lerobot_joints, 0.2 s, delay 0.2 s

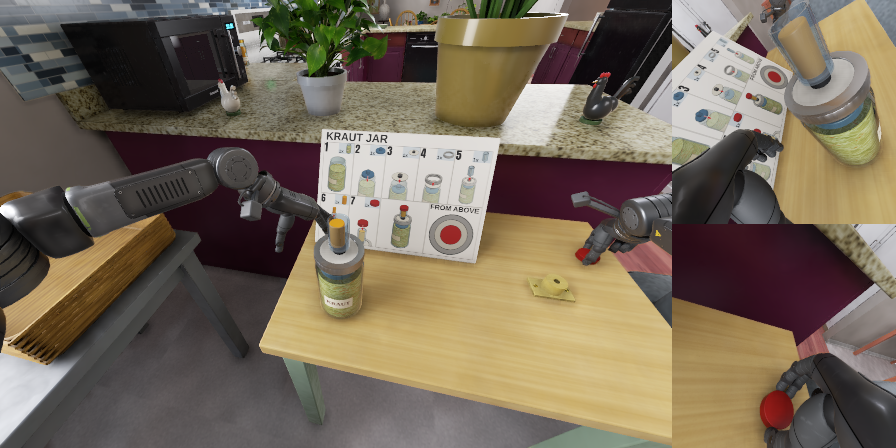R joints 98 42 -96 34 -107 49 -140, 721 -542 16, 0 0 -100, 79 -61 0, 42, tips 15 18 124, 24 75 126, 6 75 126, -10 40 66, -21 39 60. L joints 111 43 -98 84 112 -54 -29, 606 148 107, -2 0 -100, -44 90 1, 96, tips 15 12 123, 21 -106 124, 4 -106 125, -13 -106 122, -28 -105 102. Torso joints 131. Base. Camera 211 12 510, 75 12 -65, 13 -99 -3
{"right_j1.pos": 97.8, "right_j2.pos": 41.8, "right_j3.pos": -96.0, "right_j4.pos": 33.6, "right_j5.pos": -107.1, "right_j6.pos": 49.3, "right_j7.pos": -140.3, "right_grip.pos": 44, "right_thumb_x.pos": 14.9, "right_thumb_y.pos": 17.5, "right_thumb_z.pos": 124.3, "right_index_x.pos": 23.9, "right_index_y.pos": 75.2, "right_index_z.pos": 125.6, "right_middle_x.pos": 6.1, "right_middle_y.pos": 74.6, "right_middle_z.pos": 125.5, "right_ring_x.pos": -9.6, "right_ring_y.pos": 40.4, "right_ring_z.pos": 65.8, "right_little_x.pos": -21.0, "right_little_y.pos": 39.4, "right_little_z.pos": 59.8, "left_j1.pos": 110.7, "left_j2.pos": 42.7, "left_j3.pos": -98.1, "left_j4.pos": 84.0, "left_j5.pos": 112.4, "left_j6.pos": -53.9, "left_j7.pos": -28.9, "left_grip.pos": 100, "left_thumb_x.pos": 15.3, "left_thumb_y.pos": 12.2, "left_thumb_z.pos": 122.7, "left_index_x.pos": 20.8, "left_index_y.pos": -105.9, "left_index_z.pos": 124.1, "left_middle_x.pos": 4.0, "left_middle_y.pos": -106.3, "left_middle_z.pos": 125.3, "left_ring_x.pos": -12.7, "left_ring_y.pos": -106.4, "left_ring_z.pos": 122.0, "left_little_x.pos": -28.2, "left_little_y.pos": -104.5, "left_little_z.pos": 102.1, "t1.pos": 130.8, "forward.pos": 0.0, "left.pos": 0.0, "turn_left.pos": 0.0}

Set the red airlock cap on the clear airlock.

{"right_j1.pos": 97.8, "right_j2.pos": 41.8, "right_j3.pos": -95.9, "right_j4.pos": 33.6, "right_j5.pos": -107.1, "right_j6.pos": 49.3, "right_j7.pos": -140.3, "right_grip.pos": 24, "right_thumb_x.pos": 17.8, "right_thumb_y.pos": 48.0, "right_thumb_z.pos": 115.5, "right_index_x.pos": 22.1, "right_index_y.pos": 58.9, "right_index_z.pos": 121.8, "right_middle_x.pos": 6.1, "right_middle_y.pos": 59.7, "right_middle_z.pos": 120.8, "right_ring_x.pos": -9.6, "right_ring_y.pos": 40.4, "right_ring_z.pos": 62.8, "right_little_x.pos": -21.0, "right_little_y.pos": 39.4, "right_little_z.pos": 56.9, "left_j1.pos": 110.7, "left_j2.pos": 42.7, "left_j3.pos": -98.1, "left_j4.pos": 84.0, "left_j5.pos": 112.4, "left_j6.pos": -53.9, "left_j7.pos": -28.9, "left_grip.pos": 100, "left_thumb_x.pos": 15.4, "left_thumb_y.pos": 12.2, "left_thumb_z.pos": 122.7, "left_index_x.pos": 20.9, "left_index_y.pos": -105.8, "left_index_z.pos": 124.2, "left_middle_x.pos": 4.1, "left_middle_y.pos": -105.9, "left_middle_z.pos": 125.2, "left_ring_x.pos": -12.6, "left_ring_y.pos": -106.6, "left_ring_z.pos": 122.0, "left_little_x.pos": -28.1, "left_little_y.pos": -104.8, "left_little_z.pos": 102.2, "t1.pos": 130.8, "forward.pos": 0.0, "left.pos": 0.0, "turn_left.pos": 0.0}
